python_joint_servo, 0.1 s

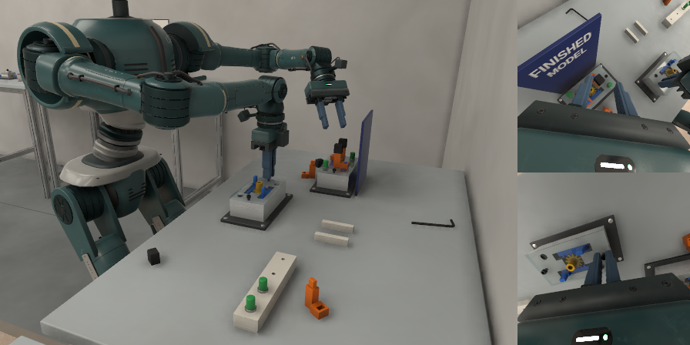R joints 82 2 -91 85 -97 88 -100, 411 77 73, -1 0 -100, -6 100 0, 8. L joints 68 72 -65 109 -87 57 -13, 507 267 173, 45 -46 -76, -72 -70 -1, 40. Torso joints 412. Base. Camera 868 -778 438, -46 81 -35, 87 50 1
right.servo_j([1.433, 0.028, -1.588, 1.476, -1.697, 1.542, -1.750])
right.gripper.move(0.008)
left.servo_j([1.185, 1.258, -1.131, 1.904, -1.520, 0.987, -0.222])
left.gripper.move(0.040)
torso.move(0.412)
base.move(0.000, 0.000, 0.000)

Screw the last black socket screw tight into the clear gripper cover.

right.servo_j([1.421, 0.028, -1.574, 1.476, -1.713, 1.558, -1.268])
right.gripper.move(0.000)
left.servo_j([1.185, 1.258, -1.131, 1.904, -1.521, 0.987, -0.221])
